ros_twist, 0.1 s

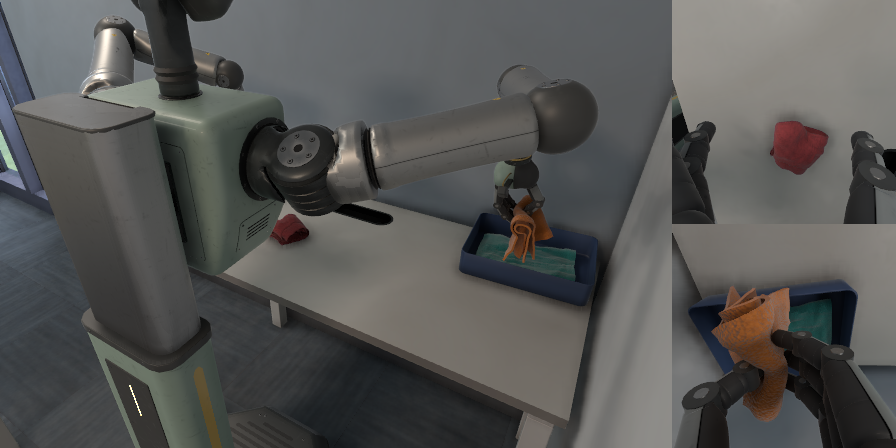R 560 -471 203, 20 -11 -97, 2 99 -11, 9, tips 0 -22 144, 23 -1 145, 0 5 148, -23 -2 145. L 434 255 155, 0 0 -100, 100 -7 0, 126, tips 0 76 145, 23 -103 129, 0 -74 147, -23 -101 130. Base. Camera -426 -589 726, 73 45 -52, 52 -85 -1

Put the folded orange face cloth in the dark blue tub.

right_twist: {linear: {x: 0.156, y: -0.168, z: -0.013}, angular: {x: -0.19, y: -0.09, z: 0.10}}
right_gripper: {position: 0.000}
right_thumb: {thumb_x: 0.000, thumb_y: 0.000, thumb_z: 0.000}
right_index: {index_x: 0.000, index_y: 0.000, index_z: 0.000}
right_middle: {middle_x: 0.000, middle_y: 0.000, middle_z: 0.000}
right_ring: {ring_x: 0.000, ring_y: 0.000, ring_z: 0.000}
left_twist: {linear: {x: 0.000, y: 0.000, z: 0.000}, angular: {x: 0.00, y: 0.00, z: 0.00}}
left_gripper: {position: 0.126}
left_thumb: {thumb_x: 0.000, thumb_y: 0.000, thumb_z: 0.000}
left_index: {index_x: 0.000, index_y: 0.000, index_z: 0.000}
left_middle: {middle_x: 0.000, middle_y: 0.000, middle_z: 0.000}
left_ring: {ring_x: 0.000, ring_y: 0.000, ring_z: 0.000}
cmd_vel: {linear: {x: 0.000, y: 0.000}, angular: {z: 0.00}}
